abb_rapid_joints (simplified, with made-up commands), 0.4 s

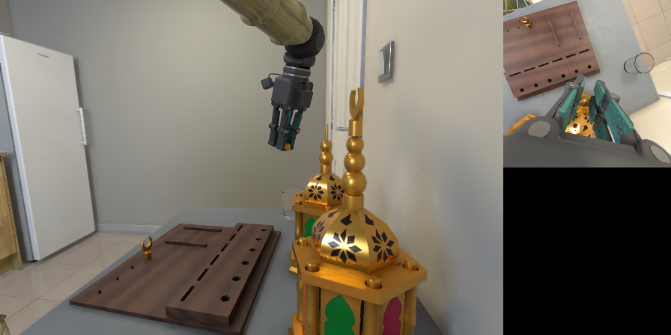R joints 118 22 58 68 -41 -78 -80, 891 -60 294, -12 28 -95, 92 40 0, 18. Torso joints 582. Base. Camera 637 -674 334, 27 95 -16, 96 -28 -3
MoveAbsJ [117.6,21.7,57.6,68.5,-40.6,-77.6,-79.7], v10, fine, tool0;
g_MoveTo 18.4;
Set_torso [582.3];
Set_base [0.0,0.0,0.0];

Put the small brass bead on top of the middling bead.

MoveAbsJ [120.1,22.2,54.8,61.7,-38.3,-79.3,-71.3], v300, fine, tool0;
g_MoveTo 13.2;
Set_base [0.2,0.0,0.0];
